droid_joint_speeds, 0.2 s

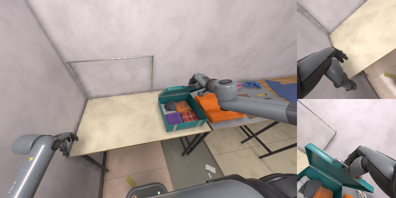R joints -18 103 -7 120 -5 -23 105, 578 -370 371, 49 1 -87, 87 1 49, 0, tips 17 42 122, 24 51 123, 6 49 124, -13 51 121. L joints -18 36 4 122 32 -76 11, 418 393 151, -20 0 -98, -98 -1 20, 80, tips 17 2 123, 28 -94 125, 6 -95 124, -17 -94 121. Torso joints 798. Base. Head -10 45. Camera 131 -15 755, 70 -12 -71, -17 -98 0

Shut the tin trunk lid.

[-0.10, -0.01, 0.10, 0.00, 0.00, 0.00, -0.01, 1.00, 0.000, 0.000, 0.000, 0.000, 0.000, 0.000, 0.000, 0.000, 0.000, 0.000, 0.000, 0.000, -0.01, 0.00, 0.00, 0.02, 0.00, 0.00, 0.00, 0.17, 0.000, 0.000, 0.000, 0.000, 0.000, 0.000, 0.000, 0.000, 0.000, 0.000, 0.000, 0.000, -0.001, 0.000, 0.000, 0.00, 0.00, 0.00]
